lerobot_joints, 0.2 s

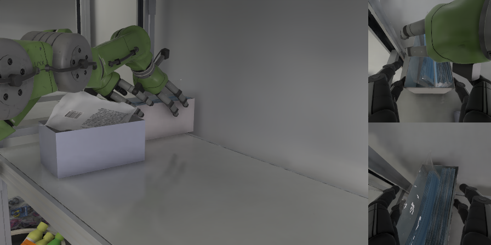R joints -33 75 4 20 159 59 -81, 791 235 95, 67 34 -66, 26 -94 -23, 122, tips 18 -69 147, 18 69 146, -18 58 148, -18 -59 148. L joints 7 2 55 76 157 98 -129, 692 240 97, 79 -3 -61, -6 -100 -3, 116, tips 18 66 146, 18 -66 146, -18 -53 149, -18 53 149. Torso joints 723. Camera 79 -654 335, 65 72 -26, 75 -66 4
{"right_j1.pos": -32.5, "right_j2.pos": 74.7, "right_j3.pos": 3.9, "right_j4.pos": 20.1, "right_j5.pos": 159.1, "right_j6.pos": 58.7, "right_j7.pos": -81.3, "right_grip.pos": 97, "right_thumb_x.pos": 18.4, "right_thumb_y.pos": -69.0, "right_thumb_z.pos": 146.5, "right_index_x.pos": 18.4, "right_index_y.pos": 69.0, "right_index_z.pos": 146.5, "right_middle_x.pos": -18.4, "right_middle_y.pos": 58.5, "right_middle_z.pos": 148.3, "right_ring_x.pos": -18.4, "right_ring_y.pos": -59.4, "right_ring_z.pos": 148.2, "left_j1.pos": 6.8, "left_j2.pos": 2.2, "left_j3.pos": 55.3, "left_j4.pos": 76.4, "left_j5.pos": 157.1, "left_j6.pos": 98.3, "left_j7.pos": -128.7, "left_grip.pos": 92, "left_thumb_x.pos": 18.4, "left_thumb_y.pos": 66.2, "left_thumb_z.pos": 146.1, "left_index_x.pos": 18.4, "left_index_y.pos": -66.1, "left_index_z.pos": 146.4, "left_middle_x.pos": -18.4, "left_middle_y.pos": -53.1, "left_middle_z.pos": 148.7, "left_ring_x.pos": -18.4, "left_ring_y.pos": 53.2, "left_ring_z.pos": 148.7, "t1.pos": 723.3}

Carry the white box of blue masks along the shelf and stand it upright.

{"right_j1.pos": -32.5, "right_j2.pos": 74.1, "right_j3.pos": 5.0, "right_j4.pos": 20.4, "right_j5.pos": 159.0, "right_j6.pos": 59.5, "right_j7.pos": -81.8, "right_grip.pos": 97, "right_thumb_x.pos": 18.4, "right_thumb_y.pos": -68.5, "right_thumb_z.pos": 146.3, "right_index_x.pos": 18.4, "right_index_y.pos": 68.7, "right_index_z.pos": 146.2, "right_middle_x.pos": -18.4, "right_middle_y.pos": 49.7, "right_middle_z.pos": 149.2, "right_ring_x.pos": -18.4, "right_ring_y.pos": -51.7, "right_ring_z.pos": 148.9, "left_j1.pos": 6.8, "left_j2.pos": 2.5, "left_j3.pos": 55.6, "left_j4.pos": 76.2, "left_j5.pos": 156.9, "left_j6.pos": 98.9, "left_j7.pos": -129.0, "left_grip.pos": 92, "left_thumb_x.pos": 18.4, "left_thumb_y.pos": 66.3, "left_thumb_z.pos": 146.1, "left_index_x.pos": 18.4, "left_index_y.pos": -66.3, "left_index_z.pos": 146.3, "left_middle_x.pos": -18.4, "left_middle_y.pos": -44.3, "left_middle_z.pos": 149.5, "left_ring_x.pos": -18.4, "left_ring_y.pos": 44.1, "left_ring_z.pos": 149.5, "t1.pos": 723.3}
